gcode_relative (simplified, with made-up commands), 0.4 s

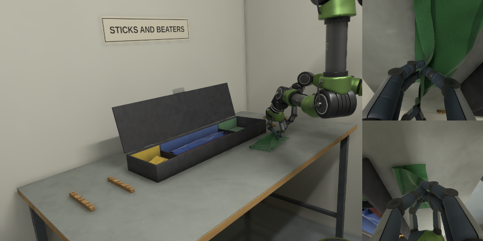R 410 -115 892, 0 26 -97, -100 -4 -1, 0, tips 0 -2 145, 12 4 146, -12 3 148. L 409 -26 843, 0 -28 -96, 100 6 -2, 0, tips 0 5 145, 12 -4 147, -12 -3 147. Base. Camera -291 1261 1295, 72 -65 -24, -68 -72 -8

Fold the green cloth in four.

T1 G91 G1 X-0.1 Y-0.3 Z0.7 A0.0 B0.0 C0.0 S17.0
T1 M100 (thumb) 0.0 -46.0 18.5
T1 M100 (index) 0.0 37.6 12.6
T1 M100 (middle) 0.0 43.0 13.8
T2 G91 G1 X1.4 Y-0.4 Z3.3 A0.0 B0.0 C0.0 S0.5
